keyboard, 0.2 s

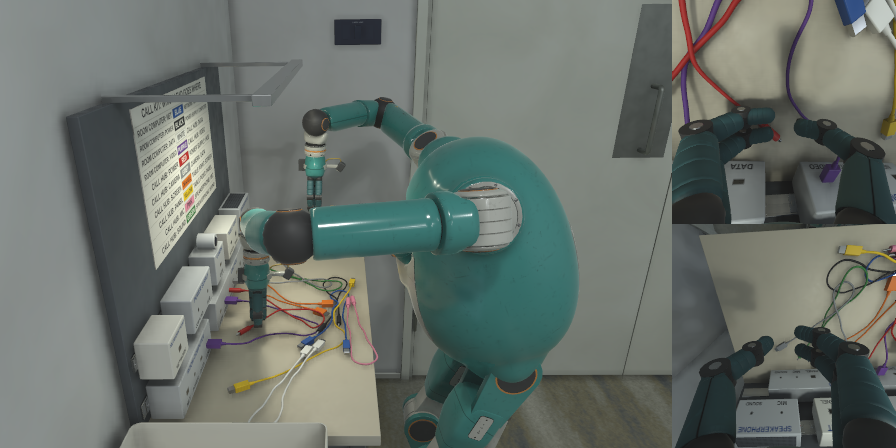R -66 499 1371, -4 100 0, -1 0 -100, 23, tips 0 -20 146, 12 19 146, -12 19 147. L -185 651 1001, -2 99 -16, 15 -15 -98, 19, tips 0 19 129, 12 -17 130, -12 -18 131. Base. Camera 682, 0 38 93, 100 1 0

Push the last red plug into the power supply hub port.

R> x1 L> a11 r4 w8 i4 q4 j1 x1 middle 0 1 0
